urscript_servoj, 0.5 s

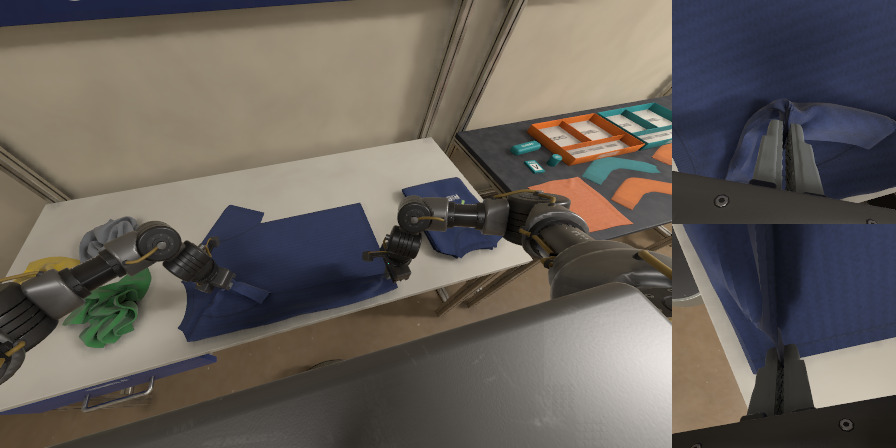R joints 50 40 -84 104 -75 -35 56, 394 -263 870, 3 0 -100, 100 1 3, 3. L joints 54 36 -79 94 -72 -32 108, 479 238 890, 11 -6 -99, -51 -86 0, 5. Torso joints 916. Base. Head -14 54. Camera 121 -18 1602, 57 -14 -81, -25 -97 0
servoj([0.8770, 0.7039, -1.4659, 1.8165, -1.3039, -0.6061, 0.9837]) # right
rq_move(247) # right
servoj([0.9377, 0.6332, -1.3818, 1.6450, -1.2486, -0.5594, 1.8832]) # left
rq_move(242) # left
set_torso([0.916])
set_base([0.000, 0.000, 0.0000])
set_head([-0.2495, 0.9480])

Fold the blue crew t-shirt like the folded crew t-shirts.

servoj([1.0069, 0.6126, -1.6153, 1.5958, -1.3049, -0.3241, 0.9323]) # right
rq_move(253) # right
servoj([1.1296, 0.3297, -1.6634, 1.1195, -1.4156, -0.2187, 1.8280]) # left
rq_move(239) # left
set_base([0.000, 0.000, -0.0002])
